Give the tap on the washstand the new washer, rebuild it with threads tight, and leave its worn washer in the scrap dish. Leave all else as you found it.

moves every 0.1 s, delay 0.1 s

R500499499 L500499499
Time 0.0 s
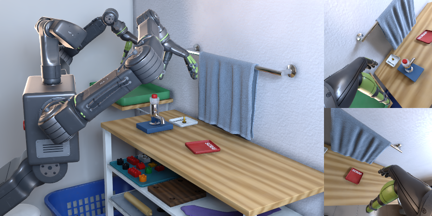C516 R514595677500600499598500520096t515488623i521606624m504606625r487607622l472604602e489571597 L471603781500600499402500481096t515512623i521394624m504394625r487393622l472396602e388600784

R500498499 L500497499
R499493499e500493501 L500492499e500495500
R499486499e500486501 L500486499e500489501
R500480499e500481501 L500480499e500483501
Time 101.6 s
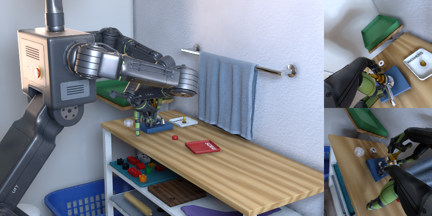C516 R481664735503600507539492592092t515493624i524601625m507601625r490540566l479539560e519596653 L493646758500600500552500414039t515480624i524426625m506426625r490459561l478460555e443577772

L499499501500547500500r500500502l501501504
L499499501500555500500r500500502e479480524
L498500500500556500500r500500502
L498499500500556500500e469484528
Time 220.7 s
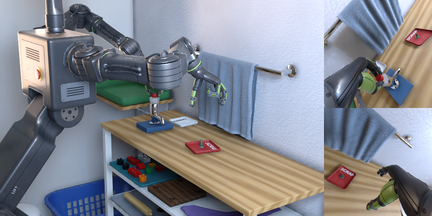C516 R541617667500600500596500529093t515493624i524601625m507601626r490540566l478539560e503573583 L492633759500600501400500502016t516469624i524439625m506438625r490459557l478459551e408553796

L499500502499527500500
L499500502499526500500e495517507
L499500502500527500500e492537513
L499500502500530500500e496550512
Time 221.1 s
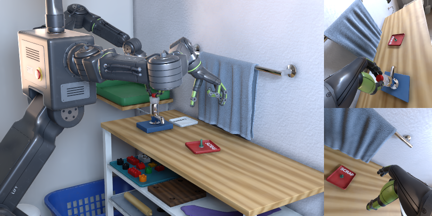C516 R541617667500600500596500529093t515493624i524601625m507601626r490540566l478539560e503573583 L492633759500600500409500541016t515469624i524439625m506438625r490457556l478458551e405560798

L499500502500532500500
L498501502500533500500
L499501501501539501500
L499501501501546501500
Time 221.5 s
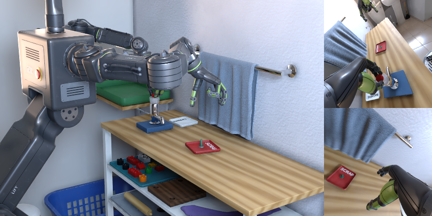C516 R541617667500600500596500530093t515493624i524601625m507601626r490540566l478539560e503573583 L492633759500600500441500581016t515469624i524439625m506438625r490457556l478458551e408574799

L498501501500551501500
L498501501500555501500
L498501500501557501500e549502468
L498500500501556501500
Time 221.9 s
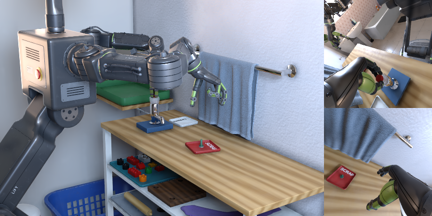C516 R541617667500600500596500529093t515493624i524601625m507601626r490540566l478539560e503573583 L492633759501600499516501599016t515470624i524440625m506438625r490457556l478458551e426580790

L498499500501541501500
L498500500501518501500
L498500500
hold
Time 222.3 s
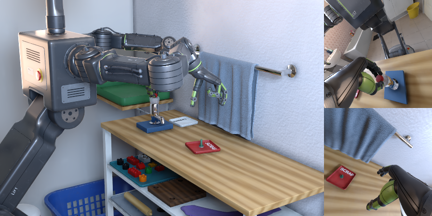C516 R541617667500600500596500530093t515493624i524601625m507601626r490540566l478539560e503574583 L492633760500600499551501586016t515470624i524440625m506439625r490457556l478458551e434580783

Lt500487497i499505499m500505499
Lt500494499i500502500m500502500
Lt500501500i500499500m500499500
Lt500502500i500497500m500497500
Lt500504500i500495500m500495500
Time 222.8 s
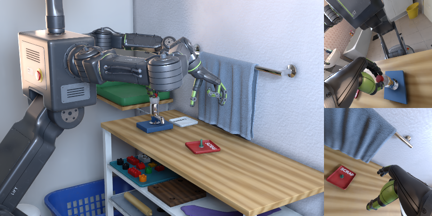C516 R541617667500600500596500530093t515493624i524601625m507601626r490540566l478539560e503574583 L492633759500600499551501586019t515472624i524439625m506438625r490457556l478458551e434580782

Lt500506500i500491500m500492500r500501502l500501501
Lr500502506l501502505
Lt500501500r500501504l500501504
Lr500503504l501501506
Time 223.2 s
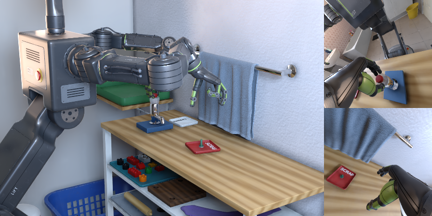C516 R541617667500600500596500529093t515493624i524601625m507601626r490540566l478539560e503574583 L492633759500600500551500586032t514478624i524431625m506430625r490459560l478460554e435580782

L499499501500483499500r500502504
L499500501501460499500l501501504
L498500502500447499500l500500502e458500533
L498499501500444499500r500500502
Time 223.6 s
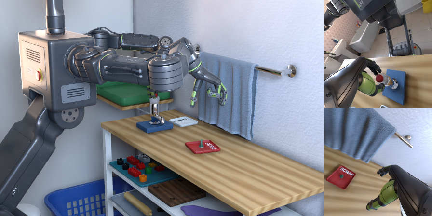C516 R541617667500600500596500529093t515493624i524601625m507601626r490540566l478539560e503573583 L492634760500600501515499599032t515477624i524430625m506429625r490461564l479461559e423580791

L499498501500445499500e456490526
L499499500499448499500r500499501
L499498500499453498500m500502500r500499501e468480513
L499498500500460498500e480472506
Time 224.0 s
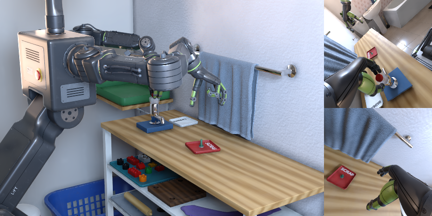C516 R541617667500600500596500530093t515493624i524601625m507601626r490540566l478539560e503574583 L492633760499600500440499580032t515477624i524430625m506428626r490460566l478461559e407574800

L499498500500466499500
L499498500499468499500m500502499e494471498
L499498500499469499500
L498498499500470500500e501486497
